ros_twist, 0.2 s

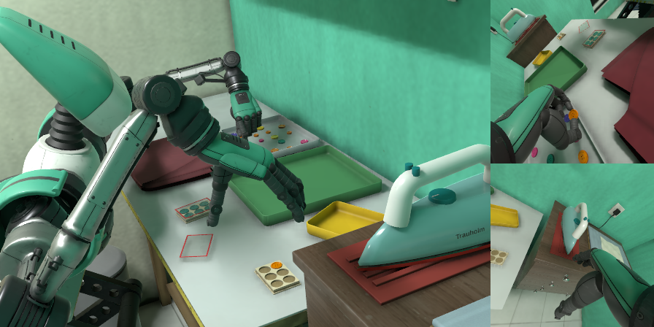R 451 -389 1081, 0 -1 -100, 100 0 0, 96, tips 15 -12 123, 21 106 124, 4 106 125, -13 107 122, -28 104 102. L 478 446 851, -1 1 -100, -16 99 1, 8, tips 18 -30 107, 18 -63 108, 6 -44 65, -10 -41 58, -21 -41 52. Base. Camera 421 -1155 1505, 3 91 -41, 99 -8 -11

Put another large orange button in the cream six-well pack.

right_twist: {linear: {x: 0.000, y: 0.000, z: 0.000}, angular: {x: 0.00, y: 0.00, z: 0.00}}
right_gripper: {position: 0.096}
right_thumb: {thumb_x: 0.000, thumb_y: 0.000, thumb_z: 0.000}
right_index: {index_x: 0.000, index_y: 0.000, index_z: 0.000}
right_middle: {middle_x: 0.000, middle_y: 0.000, middle_z: 0.000}
right_ring: {ring_x: 0.000, ring_y: 0.000, ring_z: 0.000}
right_little: {little_x: 0.000, little_y: 0.000, little_z: 0.000}
left_twist: {linear: {x: -0.004, y: -0.236, z: -0.001}, angular: {x: 0.00, y: 0.00, z: 0.29}}
left_gripper: {position: 0.000}
left_thumb: {thumb_x: 0.000, thumb_y: 0.000, thumb_z: 0.000}
left_index: {index_x: 0.000, index_y: 0.000, index_z: 0.000}
left_middle: {middle_x: 0.000, middle_y: -0.003, middle_z: -0.005}
left_ring: {ring_x: 0.002, ring_y: -0.008, ring_z: -0.004}
left_little: {little_x: 0.000, little_y: 0.000, little_z: 0.000}
cmd_vel: {linear: {x: 0.000, y: 0.000}, angular: {z: 0.00}}
